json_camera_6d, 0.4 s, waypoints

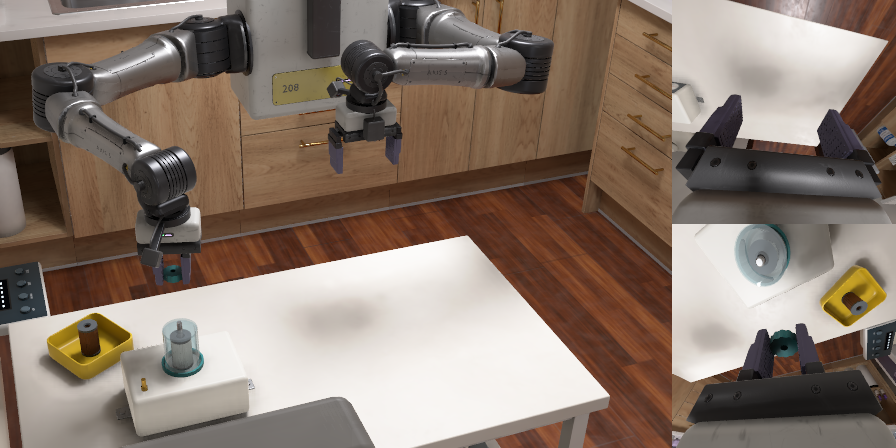R -256 75 1512, -1 85 53, -100 4 -8, 30. L 50 -115 1694, -1 85 53, 94 -17 30, 94. Camera 1064, 1 -85 -53
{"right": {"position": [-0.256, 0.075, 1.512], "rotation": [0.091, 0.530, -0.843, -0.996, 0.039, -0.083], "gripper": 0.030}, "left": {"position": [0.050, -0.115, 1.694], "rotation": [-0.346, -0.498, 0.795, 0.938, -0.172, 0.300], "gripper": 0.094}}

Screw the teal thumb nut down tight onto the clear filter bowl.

{"right": {"position": [-0.241, 0.113, 1.455], "rotation": [0.078, 0.524, -0.848, -0.997, 0.032, -0.072], "gripper": 0.020}, "left": {"position": [0.050, -0.115, 1.695], "rotation": [-0.346, -0.499, 0.795, 0.938, -0.172, 0.300], "gripper": 0.094}}
